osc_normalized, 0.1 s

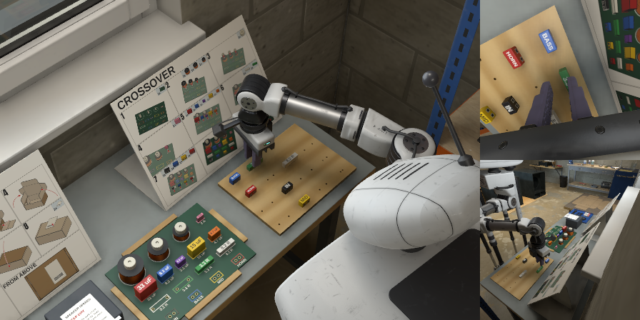R 725 -161 830, 0 0 -100, 100 -7 0, 22. Base. Camera -130 546 2180, 50 -39 -77, -61 -79 0

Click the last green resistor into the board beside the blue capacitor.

[0.010, -0.024, -0.028, 0.011, 0.008, 0.066, 0.61, 0.000, 0.000, 0.000]
